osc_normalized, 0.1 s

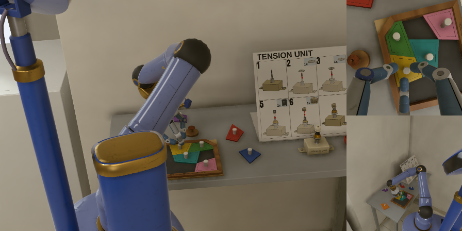R 388 -250 47, -18 -34 -92, -54 82 -19, 25, tips 0 -21 147, 18 10 147, -18 10 147. Camera -951 113 994, 82 -22 -52, -29 -95 -7

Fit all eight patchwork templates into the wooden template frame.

[0.113, -0.035, 0.034, -0.026, 0.006, 0.081, 0.57, 0.000, 0.000, 0.000, 0.000, 0.000, 0.000, 0.000, 0.000, 0.000]
